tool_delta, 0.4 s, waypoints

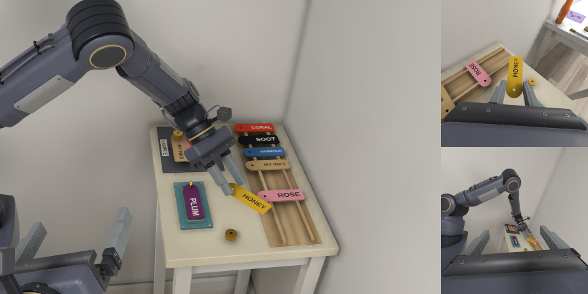R -127 482 445, 11 7 99, 92 -38 -7, 110. L 104 742 840, 59 66 -46, -61 1 -79, 35. Base. Camera 825, 6 61 79, 99 -10 0

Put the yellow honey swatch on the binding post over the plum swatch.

R500500500 L454510449462500533492
